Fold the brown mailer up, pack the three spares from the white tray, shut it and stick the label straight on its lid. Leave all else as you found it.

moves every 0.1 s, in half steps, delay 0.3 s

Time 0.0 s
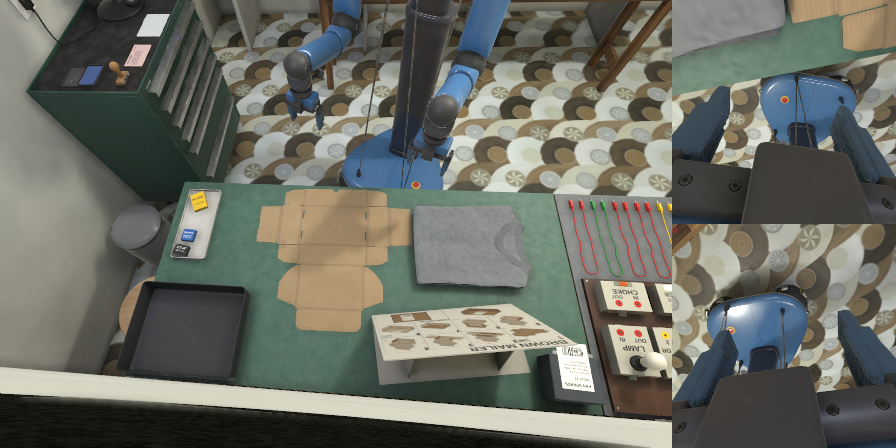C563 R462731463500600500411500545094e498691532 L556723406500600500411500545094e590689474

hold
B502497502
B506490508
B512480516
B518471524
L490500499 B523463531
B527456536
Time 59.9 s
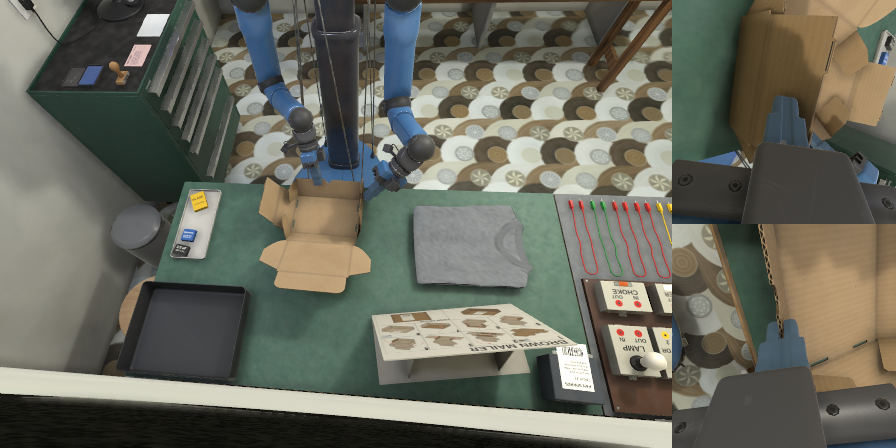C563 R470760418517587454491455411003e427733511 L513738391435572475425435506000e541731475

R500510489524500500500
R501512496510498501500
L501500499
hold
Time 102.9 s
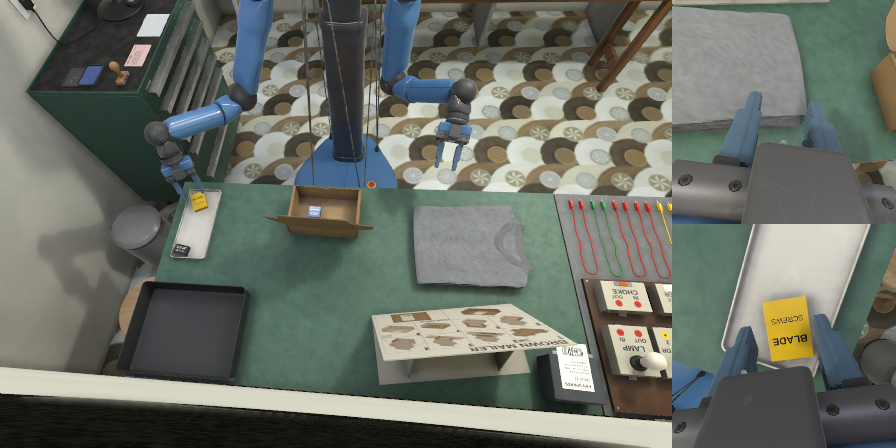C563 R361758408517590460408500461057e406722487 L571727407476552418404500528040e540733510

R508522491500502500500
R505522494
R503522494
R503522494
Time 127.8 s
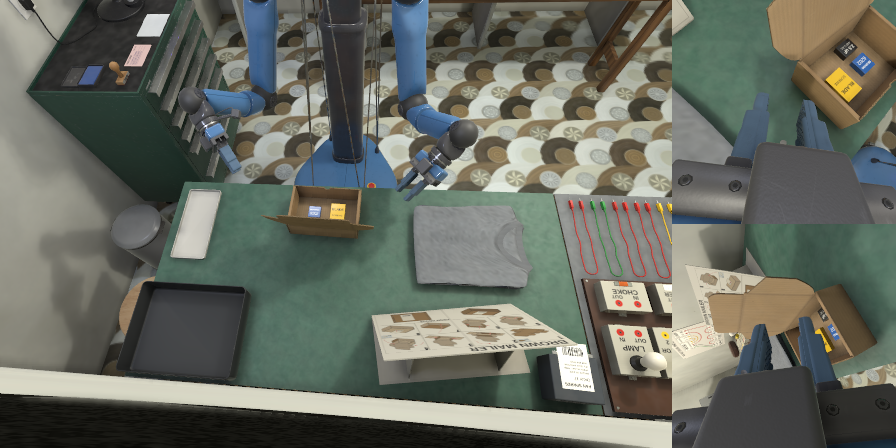C563 R416711397554552434472585544028e419728489 L533723379431563465453497588028e554725467

R527488435549502441500 L470506459516532501500
R530490435550502443500 L473508459514528502500
R529490439549502447500 L474508460511524502500
R522494458537502460500 L480508471511522500500
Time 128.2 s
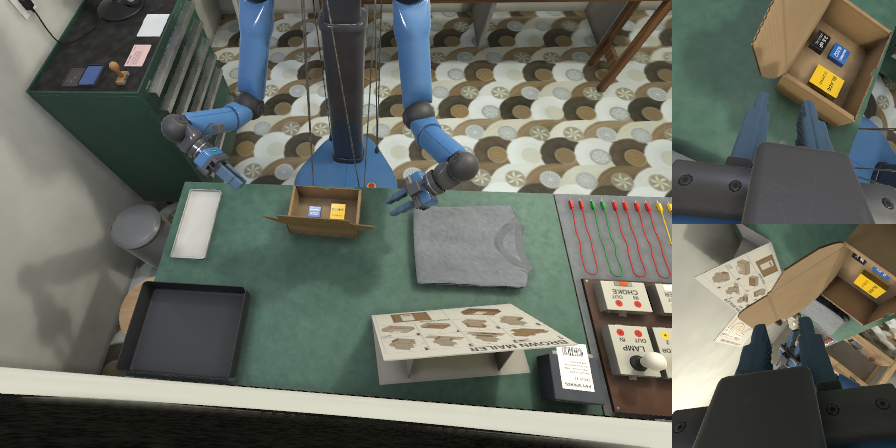C563 R423708382576544452508566575028e412719472 L525725370425566494479486597028e554713447

R513498477523500475500 L487504482511520497500
R512498487518498484500 L492502488511518494500
R512498490518498484500 L492502488510518493500
R512500487518498484500 L491502486511518494500
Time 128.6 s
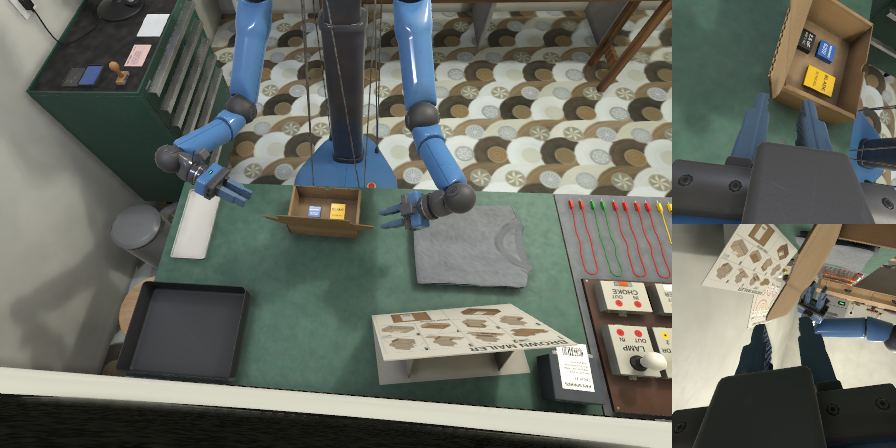C563 R428707372588532463524536590028e410711462 L520726363425565514497476597028e553700433

R512502484519498482500 L491502486511518494500
R520502478532492475500 L494500492507512495500
R533504473547486464500
R536504476545488466500
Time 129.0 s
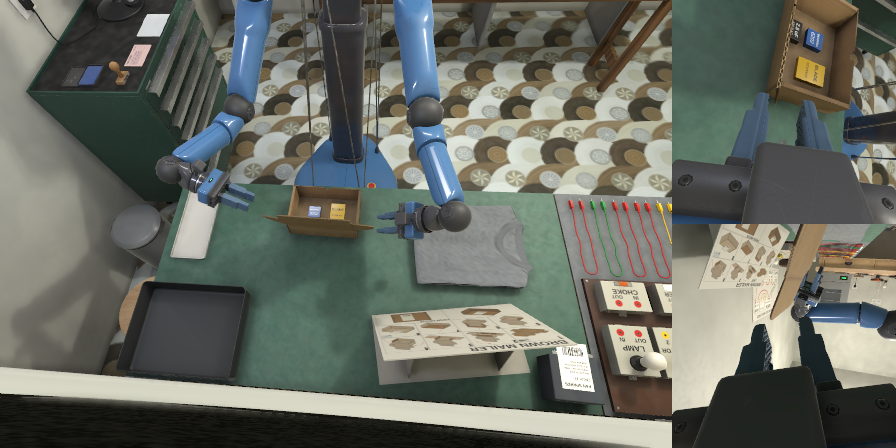C563 R431707369592525469526520594028e409708458 L518727360431566529510468594028e551682422

R528504485536490473500
R521504489529492480500 L501500501
R518504487526492481500
R515502489521494484500
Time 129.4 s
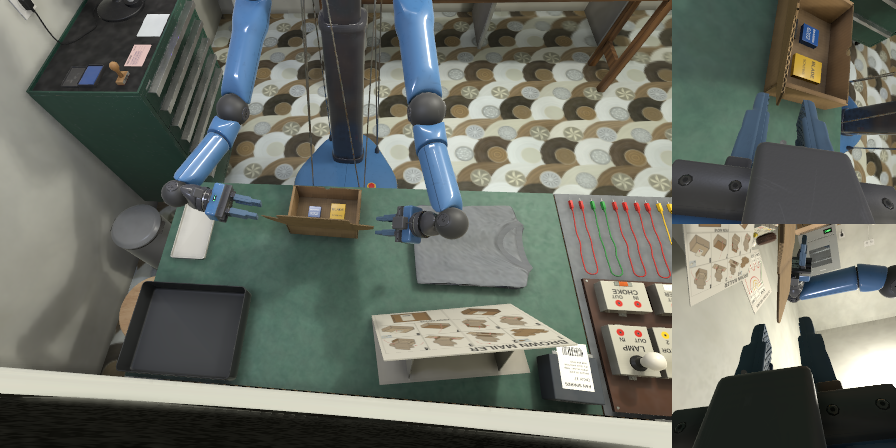C563 R437708364598509484517483597028e409697447 L518727359432567531511467594028e551679420

R508500494512498492500
hold
hold
hold
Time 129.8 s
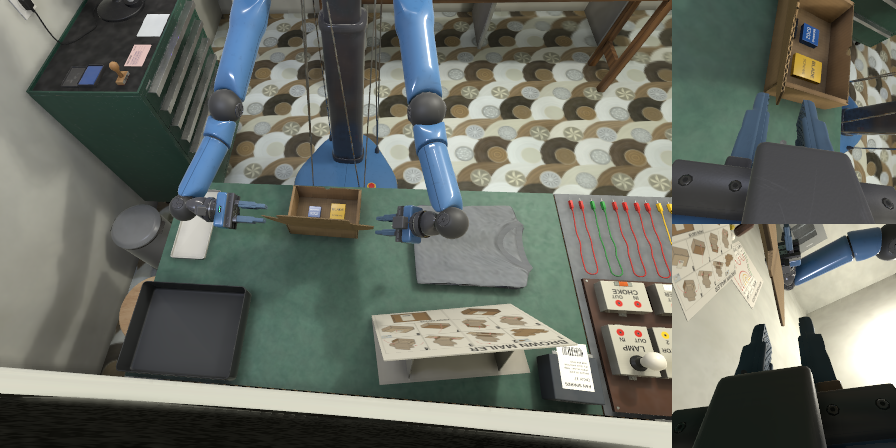C563 R440708362599500489510467594028e408686441 L518727359432567531511467594028e551679420

hold
hold
hold
R499500499
hold
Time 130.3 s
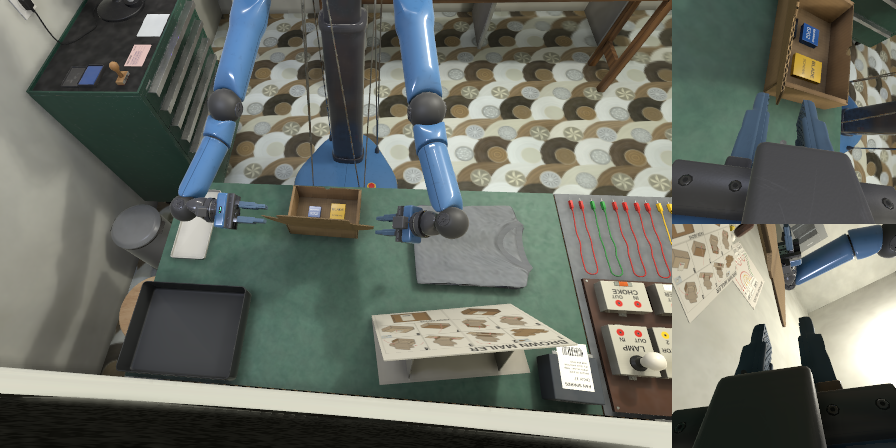C563 R440708362599500489511467594028e408686441 L518727360432567531511467594028e551679420

hold
hold
R514500502497498500500 L492508506497500500500
R530500503 L482518511
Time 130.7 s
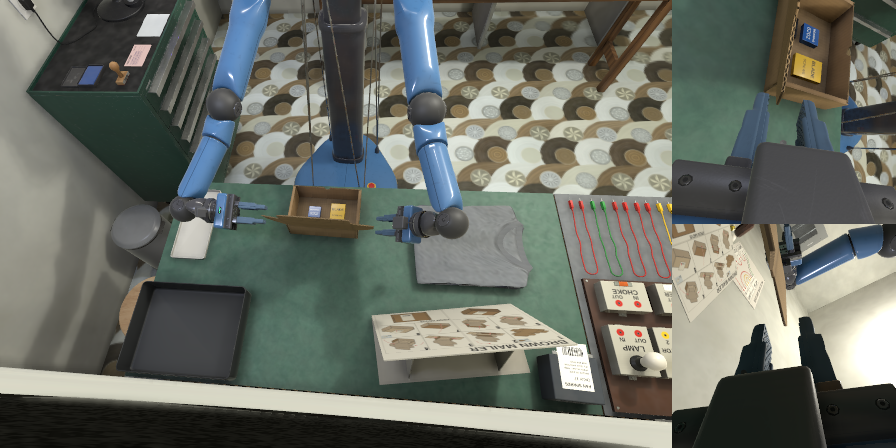C563 R440708361599500489511467594028e408685440 L518727359432567531511467594028e551679420

R537498501497500500500 L478524512497500500500
R537498499497500500500 L476522511
R535498497497500500500 L476522511
R532498497 L478522509
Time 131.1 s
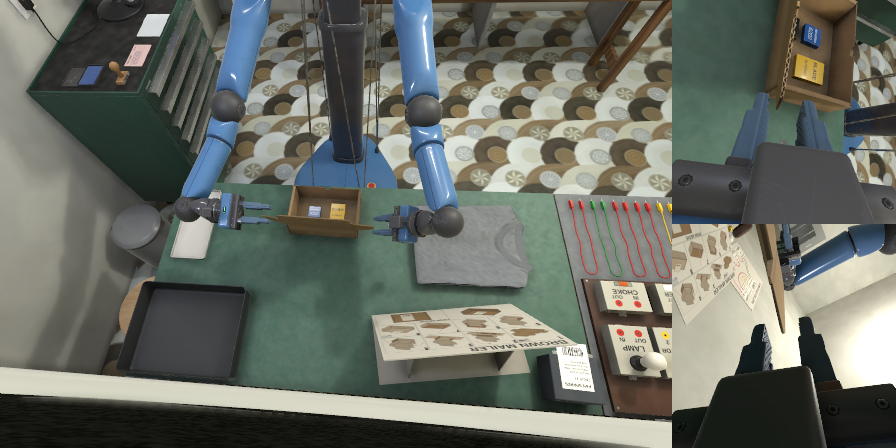C563 R445708362599500489510468594028e411690442 L515730361432567530511469594028e549685423

R518500498 L486512506
hold
hold
hold
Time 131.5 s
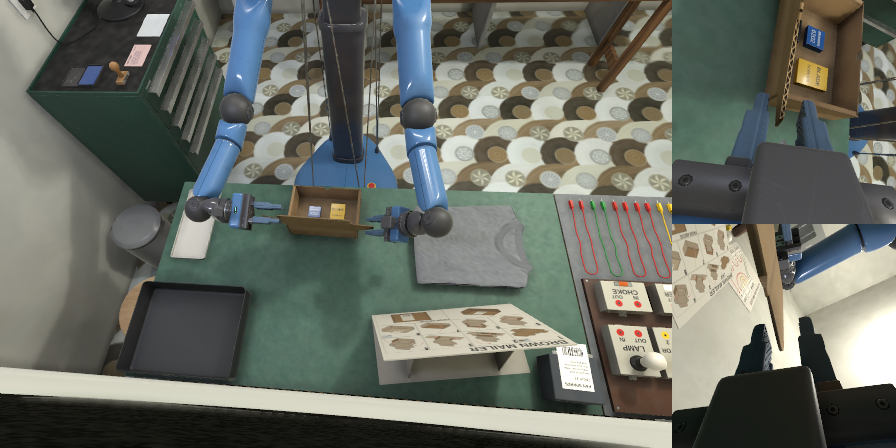C563 R452708361599500489510470595028e415693443 L511735363432567530511469594028e547689425

R501498501
hold
L501498501
hold
hold
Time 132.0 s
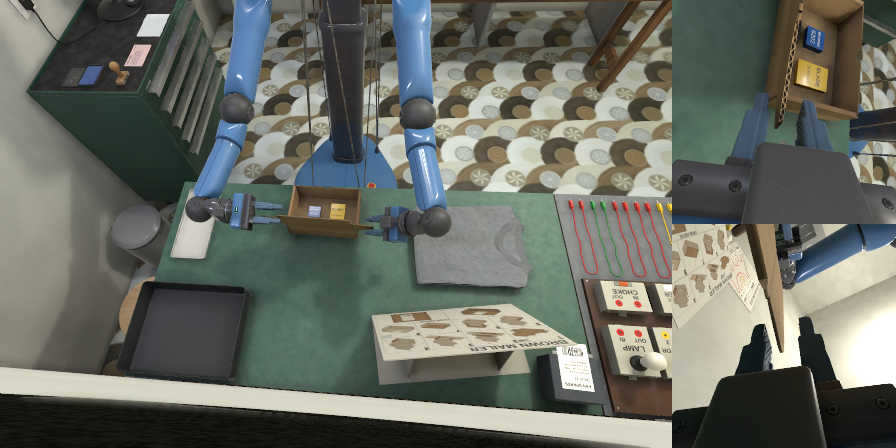C563 R452708361599500489510470595028e415693443 L511734363432567530511469595028e547689425

hold
R499500501500500500472 L500500500500500500472
hold
hold
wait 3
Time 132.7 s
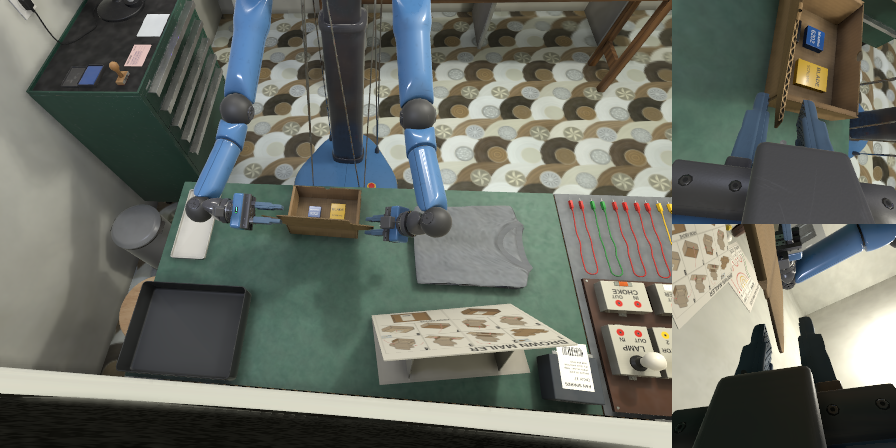C563 R451708361599500489510470595028e415693443 L511734363432567530511469594023e547689425

hold
hold
hold
hold
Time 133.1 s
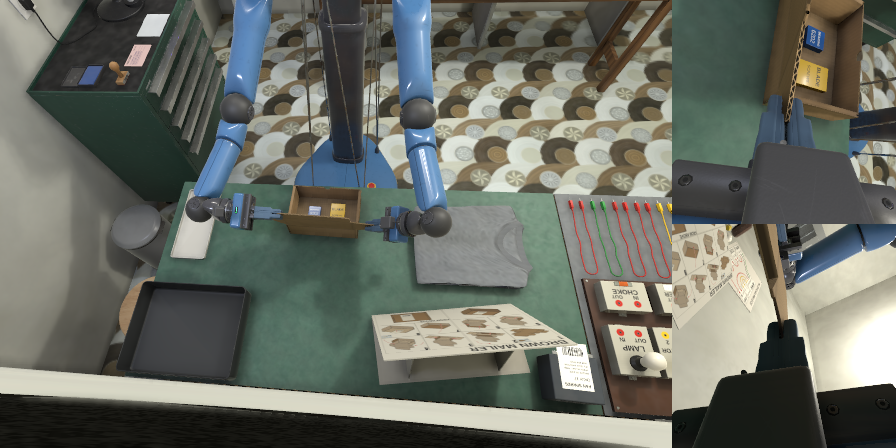C563 R451708361599500489510470595002e415693443 L511734363432567530511469595006e547689425

R502494521465500503500 L500498506494500500500
R505492542428500507500 L502496510487500502500
R506494552415500509500 L502496513485500502500
R506500552413498509500 L500496511487500502500
R506508549413498509500 L500498511487500502500
R506514546413500509500 L500498508487500502500
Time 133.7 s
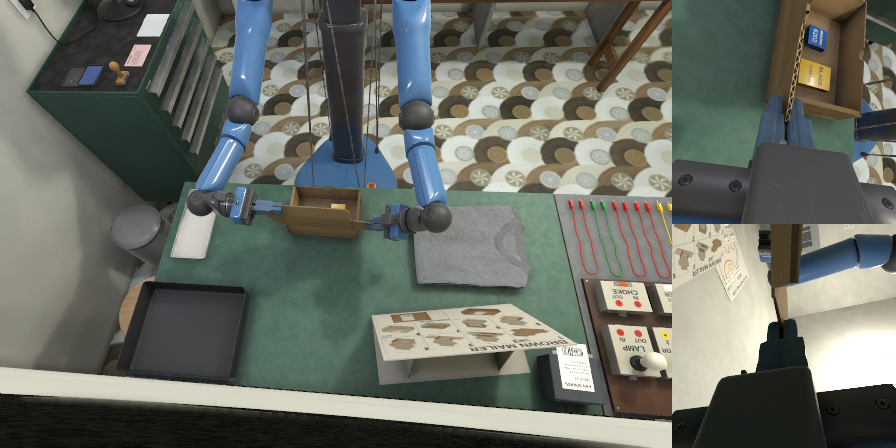C563 R452707369599500489511519598002e417704451 L511734365432569523511478597006e547696430

R506518544413500509500 L500498508487500502500
R503522541414498511500 L500498511487500502500
R504526537414498511500 L500498511487500502500
R504528531414500511500 L502498510487500502500
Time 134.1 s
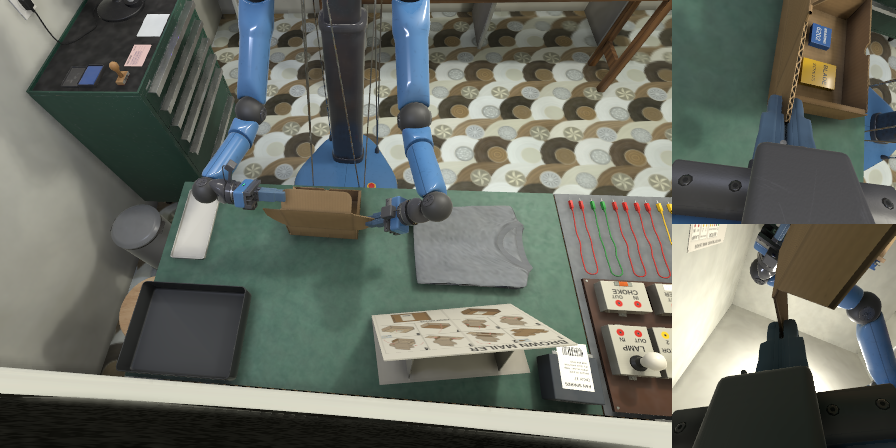C563 R453709378599500488509570571002e419713461 L511734366431570517511487599006e547703436

R504530525416500512500 L500498508487500502500
R502532518417500510500 L500498508490500502500
R502530507423500510500 L500498506494502503500
R501528499427500509500 L500498503499502501500
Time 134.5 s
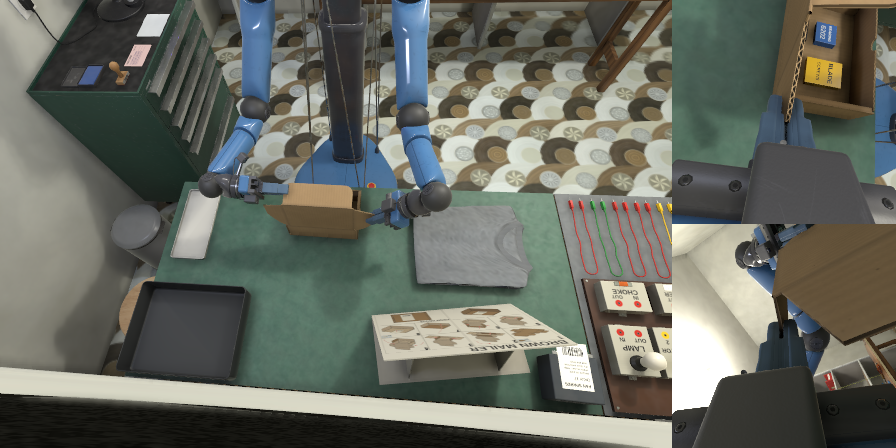C563 R454715385599500489502599515002e420718467 L512733369430571509510497599006e547709441

R500526492428500510500
R500524489428502510500 L500500500
R499522486428502510500
R498520485434502510500
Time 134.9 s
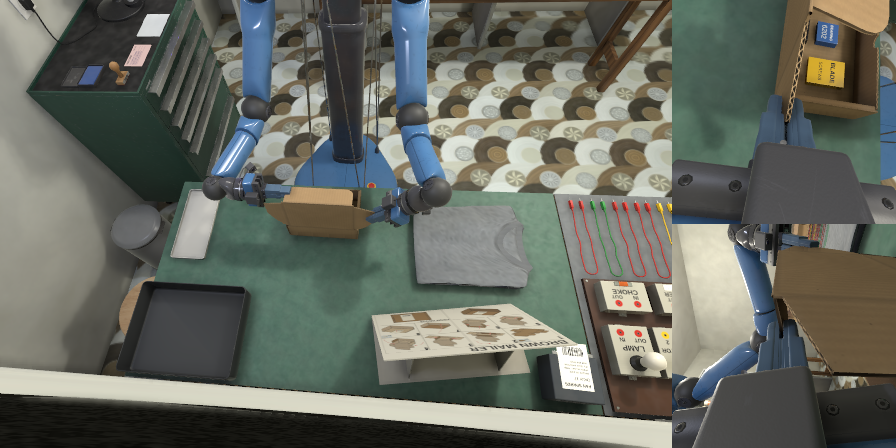C563 R454722385599499490496588453002e420718467 L512733369430571508511500599006e547710442

R500512489459502506500
hold
hold
R500500500499500501500
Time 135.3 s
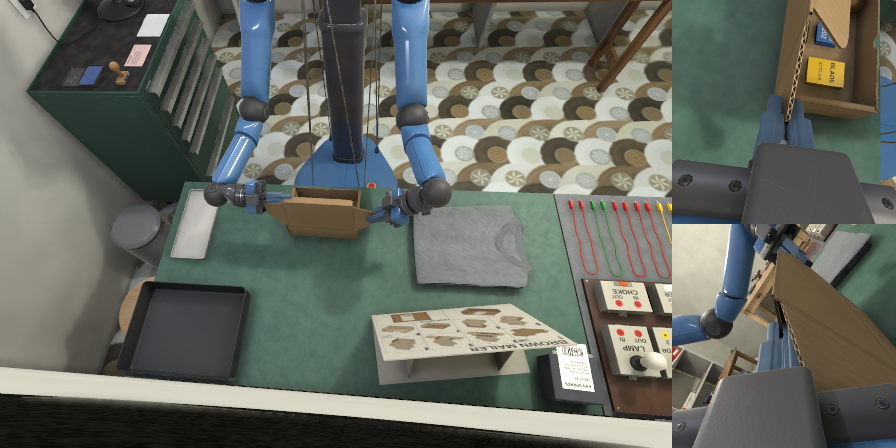C563 R454725383599499490492565424002e420716464 L512733369430571508511500599006e547710442

hold
hold
R502494507524500498526
R502488513547500497500
R501484514554500495500
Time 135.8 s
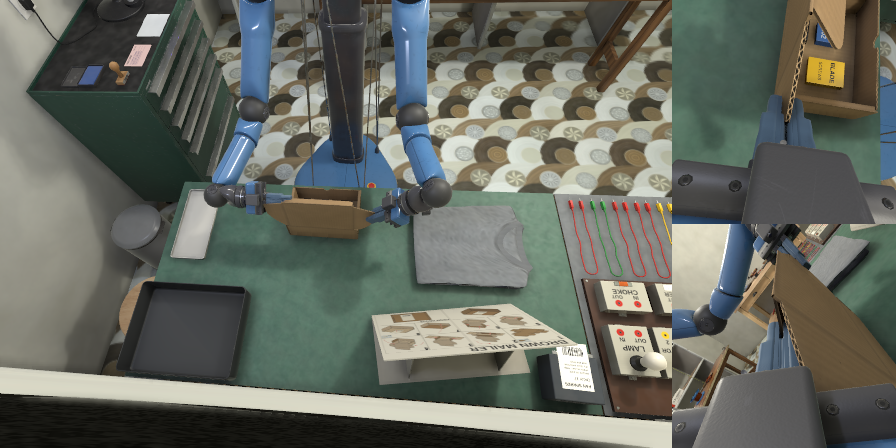C563 R454725382599500490492564423002e420716464 L512733369430571508511500599006e547710442

R496484513551500495500
R474490511531500496500
R449496508507498501500
R438500505484492515500
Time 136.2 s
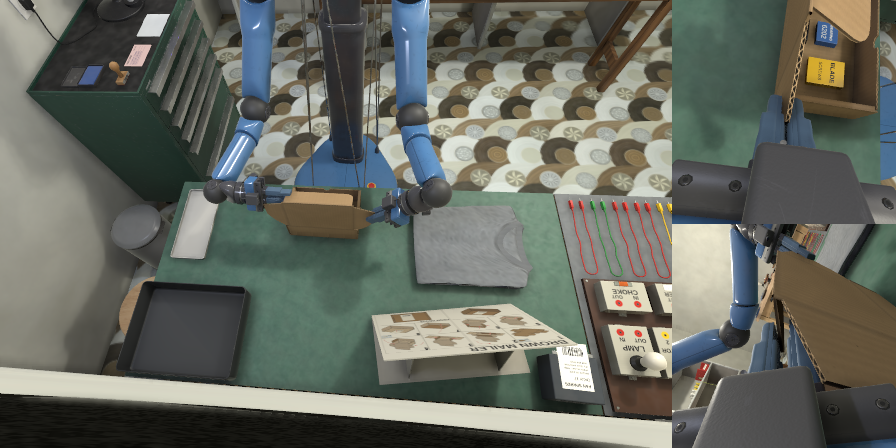C563 R454722385599500489495587452026e420718467 L512733369430571508511500599006e547710442

R438502505467486527500
R446502502457488534500
R456502503452494537500
R463502504451496539500
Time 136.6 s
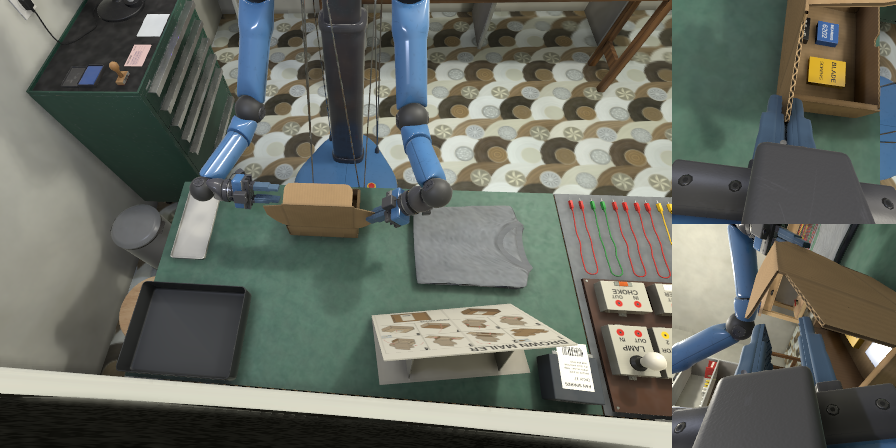C563 R440722386599512495487580441028e414714464 L512733369430571508511500599006e547710442

R466502501449498540500
R467502500448496539500
R470504500449492540500
R472504498451488544500
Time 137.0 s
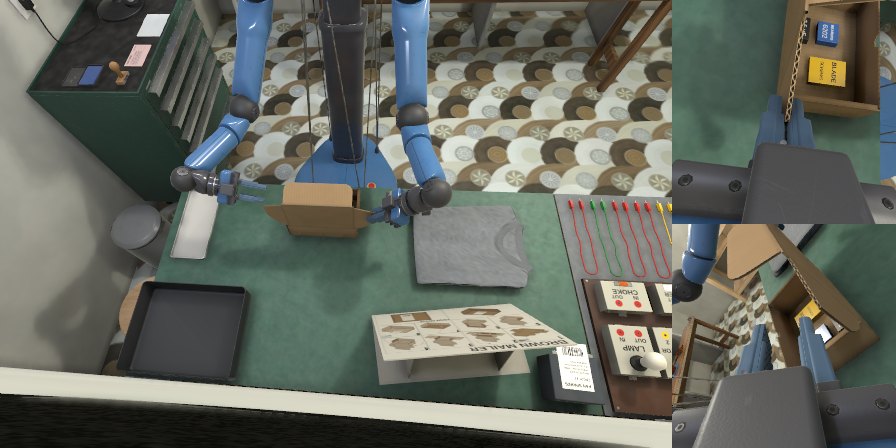C563 R433723387593535489472550418028e412714465 L512733369430571508511500599006e547710442

R476502494455486546500
R491504483469488542500
R510508474487490534500
R526516475501494523500
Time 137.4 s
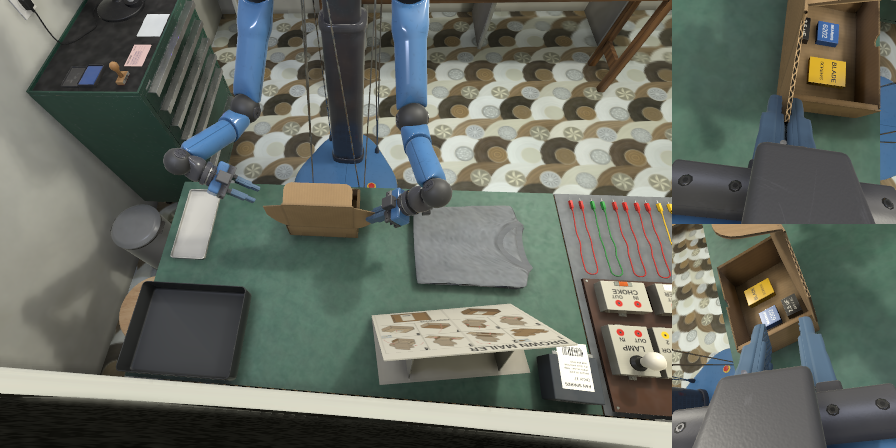C563 R426724386579557479470506405028e413716467 L512733369430571508511500599006e547710442

R533522479509496511500
R532526486
R528526490
R527526495
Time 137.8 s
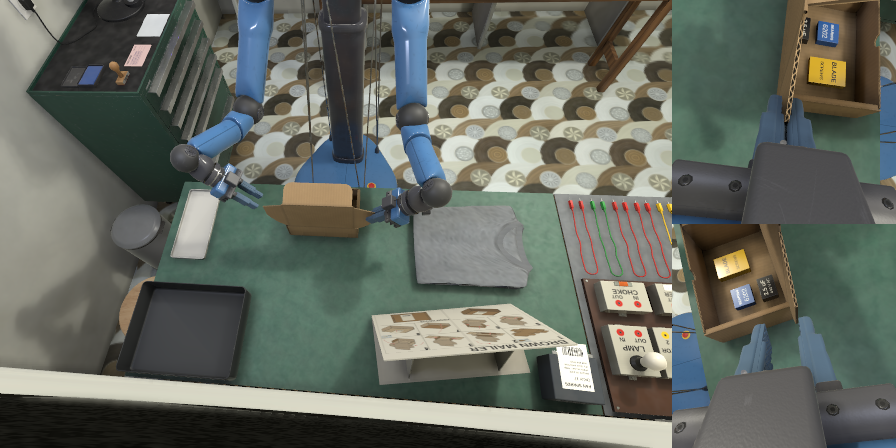C563 R431727381569570482475499403028e416713462 L512733369430571508511500599006e547710442

R525524496
R515514498
hold
R500500500
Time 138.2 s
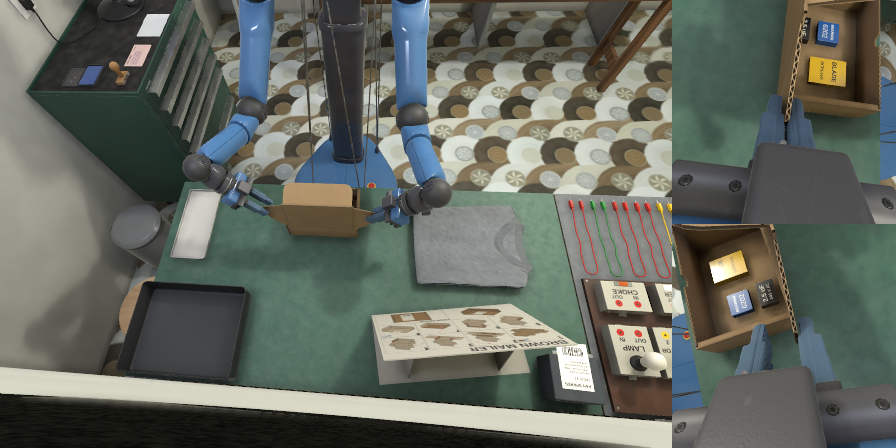C563 R437733379569570482475499403028e419714462 L512733369430571508511500599006e547710442

hold
R499498501500500500472
hold
R500498500
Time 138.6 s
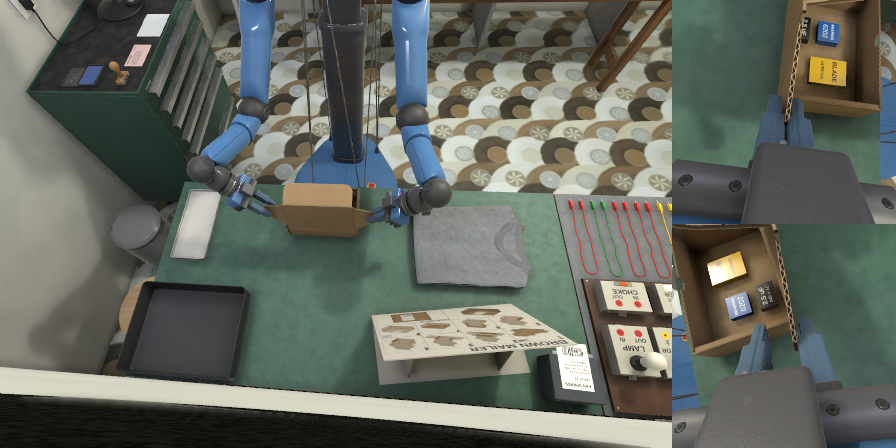C563 R437734379569570482475499403028e420715463 L512733369430571508511500599006e547710442

hold
hold
hold
hold
hold
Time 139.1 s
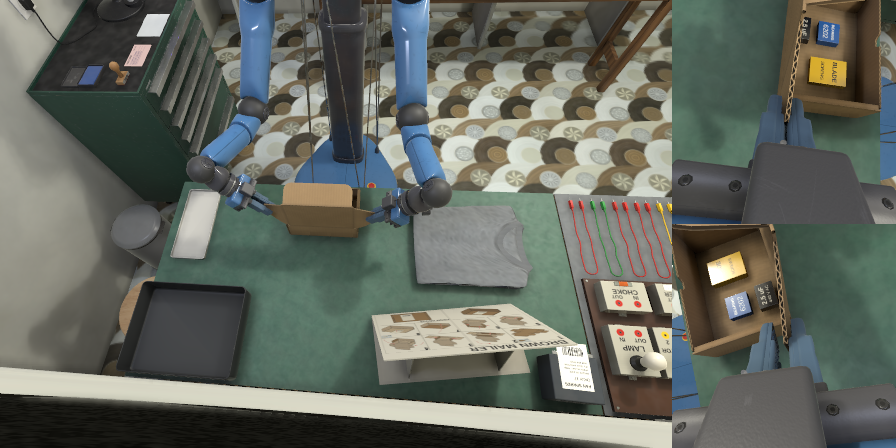C563 R437734379569570482475499403006e420715463 L512733369430571508511500599006e547710442

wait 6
R503500506501514501500 L500500506500484500500
R505498513501530501500 L499500513500468500500
R508500515500534500500 L498498517500464500500
R508500515500534500500 L498498517500464500500
R508500512500532500500 L496500516499464501500
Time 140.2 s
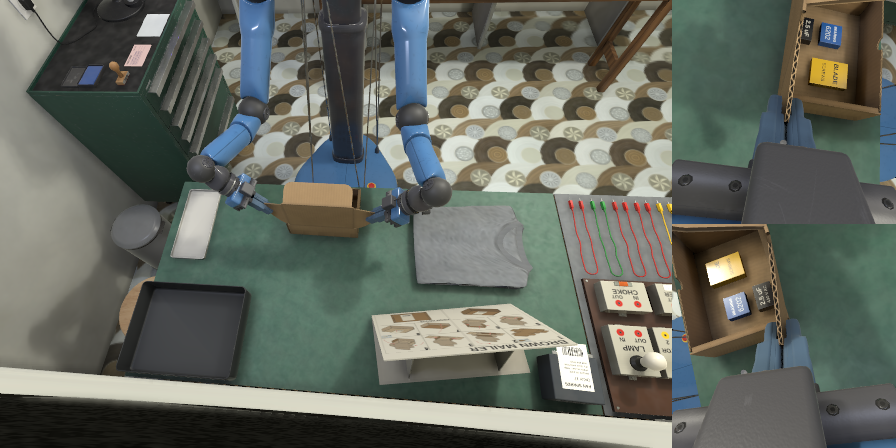C563 R438734380566571475465500406006e421718467 L512734370429571500499500600006e547714447

R507500510500532500500 L493500513499464501500
R509500508500534500500 L492500512500464500500
R512500508500534500500 L491500513500464500500
R513500509500532500500 L491500516500464500500
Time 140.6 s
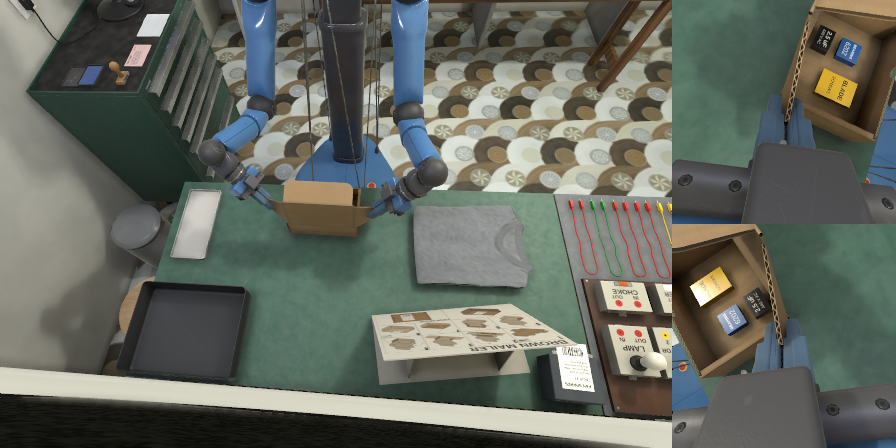C563 R439734382559571461445500416006e425724477 L512733373432571482475500597006e546722459

R513500509500532500500 L489500515500464500500
R513500509500534500500 L489500512500464500500
R513500507499534499500 L488500510500464500500
R513500507499532499500 L488500510500464500500
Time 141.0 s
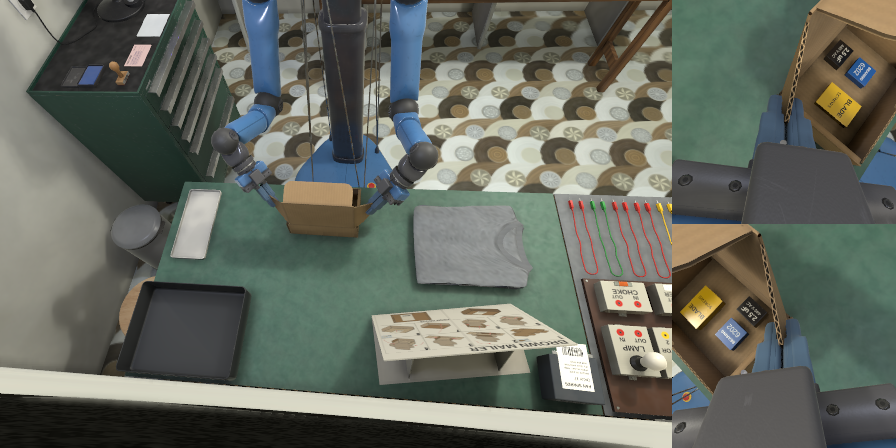C563 R441734384547571448426500433006e429728486 L510733376439571465450500586006e544727470

R514500505500532500500 L486500512500464500500
R514500505500534500500 L486500509499464499500
R514500505500534500500 L486500509499464499500
R514500502500532500500 L485500508500464500500
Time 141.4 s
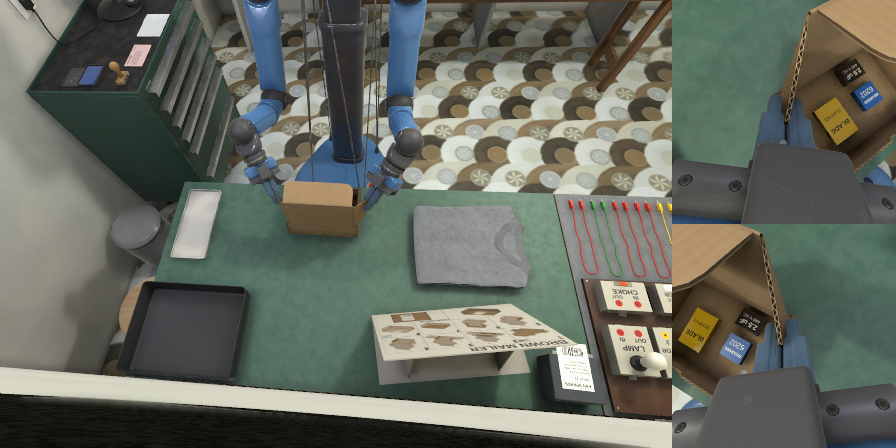C563 R443734386533571437411500454006e433730493 L508733378451571449428500569006e541730479

R514500502500532500500 L485500508500464500500
R514500502500532500500 L485500505500464500500
R514502502500532500500 L485500505500464500500
R514502499500534500500 L485500505500464500500
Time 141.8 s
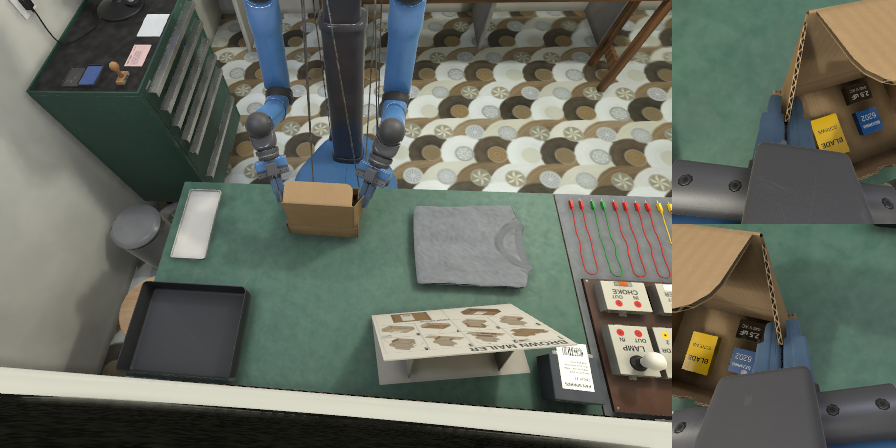C563 R446734387516571431402500478006e436731497 L506733380467571438411500546006e539731485

R514502499500534500500 L485500502500464500500
R514502497500532500500 L485500502500464500500
R513502498499530501500 L485502502497468500500
R509506505490518502500 L492506506489482500500
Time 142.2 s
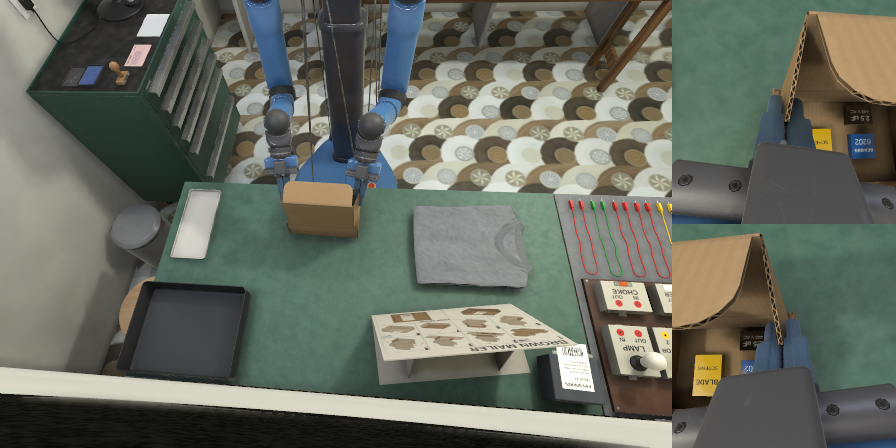C563 R449734387495571429400500507006e439731497 L502733381488571430401500516006e536731486

R505510513480504501500 L499510513479496502500
R502512518476496502500 L504512517476502502500
R501514517475496504500 L504514517476504502500
R501514514475496504500 L502514515475504504500
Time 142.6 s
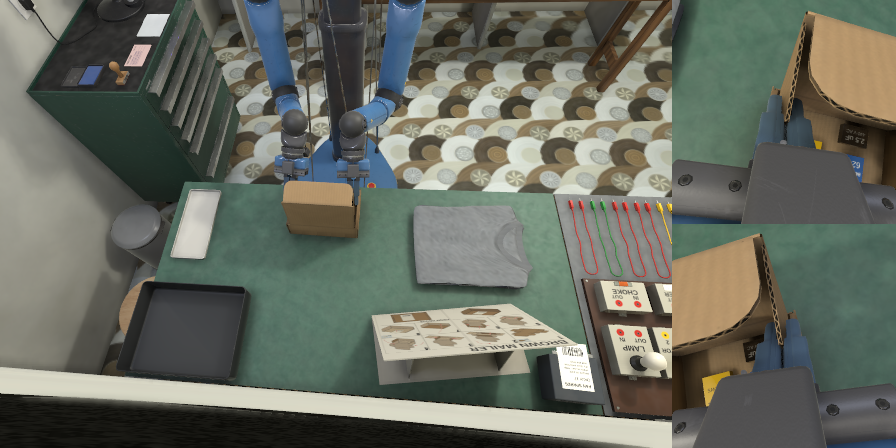C563 R451734388484566427402500521006e440732501 L500734382499566425400500501006e536732491

R501514514475496504500 L503514514475504504500
R501516514475496504500 L503516514475504501500
R501516514475498504500 L503516514475502501500
R501518514475498504500 L502516513475502501500
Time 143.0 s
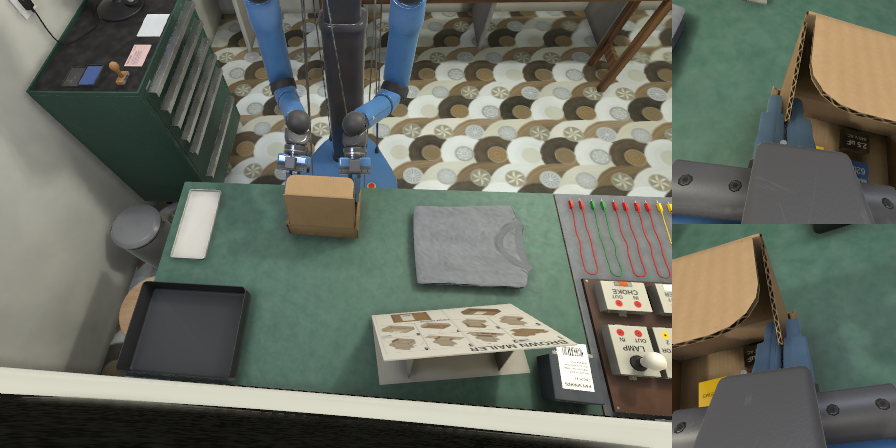C563 R451737392485548414402502518006e436733515 L501737386495548412400498504006e543733503

R500518511476496505500 L503518511475504501500
R499518510476496505500 L503518511475504501500
R500518508478498504500 L502518510477502501500
R502512507487498502500 L500512506487502502500
